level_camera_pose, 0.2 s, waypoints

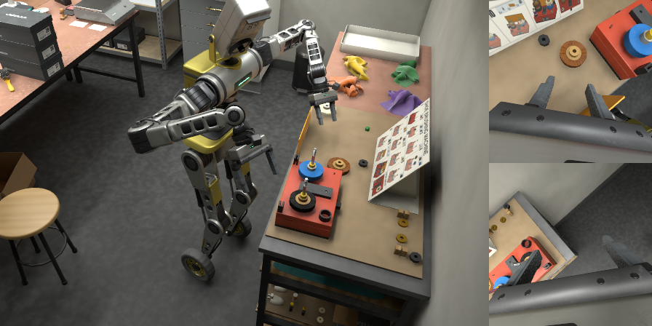R 76 879 895, 38 82 -43, -75 0 -66, 110. L 387 1060 1447, 25 81 -53, -90 0 -43, 56. Base. Camera 1232, 2 67 74, 100 -3 0
R519720474538582457425500434110 L597765612525581447410500457056 B500500500

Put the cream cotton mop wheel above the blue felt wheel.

L600769624527581448412500453056
